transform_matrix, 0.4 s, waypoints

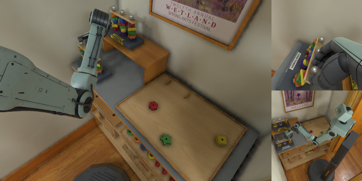R 603 204 177, 2 1 -100, 52 85 2, 27, tips 19 33 149, 30 79 150, 8 79 149, -13 49 79. Base. Camera 55 -283 678, 59 25 -76, 39 -92 0
matrix: -0.853 0.521 0.019 0.603 0.521 0.853 0.012 0.204 -0.010 0.020 -1.000 0.177; gripper: 0.027; thumb: 0.019 0.033 0.149; index: 0.030 0.079 0.150; middle: 0.008 0.079 0.149; ring: -0.013 0.049 0.079
base: 0.000 0.000 0.000

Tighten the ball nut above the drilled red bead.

matrix: -0.998 -0.070 -0.001 0.604 -0.070 0.997 0.023 0.204 0.000 0.023 -1.000 0.178; thumb: 0.020 0.034 0.148; middle: 0.008 0.080 0.149
